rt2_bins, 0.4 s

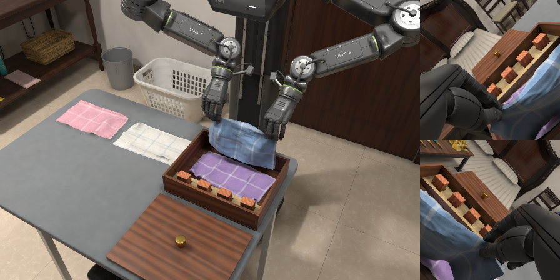R 428 95 159, 14 3 -99, 98 16 15, 0, tips 13 39 105, 18 47 106, 2 41 106, -11 39 103, -23 40 91. L 427 261 159, 14 -2 -99, -98 15 -15, 0, tips 14 -34 104, 19 -43 106, 4 -39 104, -11 -38 102, -23 -40 92. Base. Camera 1209 502 848, -66 -36 -66, -48 87 0

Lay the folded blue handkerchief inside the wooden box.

0 124 128 107 126 132 128 254 128 128 128 128 128 128 128 128 128 128 128 128 128 128 128 124 128 107 129 131 128 255 128 128 128 128 128 128 128 128 128 128 128 128 128 128 128 128 128 128
